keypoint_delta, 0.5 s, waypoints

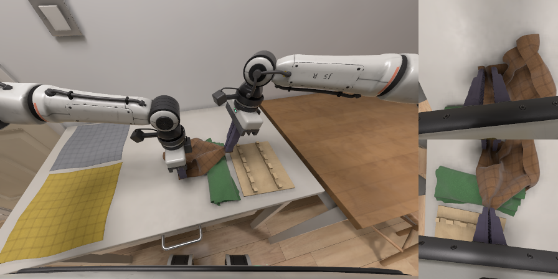R 68 377 304, -16 99 -4, -23 0 97, 3. L -95 447 246, 0 100 0, -22 0 98, 17. Base. Head 0 48. Camera 1261, 0 74 67, 100 0 0

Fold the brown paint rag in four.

R500500500499500505501500496 L499503500503500484497500512 B500500500
